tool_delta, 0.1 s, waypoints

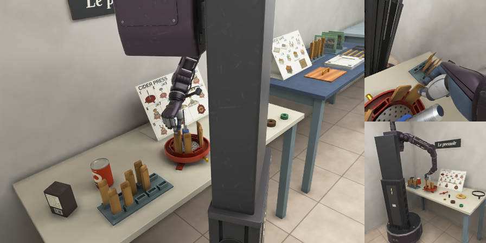R -62 530 931, 8 98 -19, -55 -11 -83, 0, tips 13 30 104, 14 45 106, 6 36 58, -8 34 51, -18 34 46. Base. Camera 670, -4 47 88, 100 8 0

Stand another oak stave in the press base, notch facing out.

R497498510501500500501t501506498i501494498m500500501r500500500l500500500 B500500500
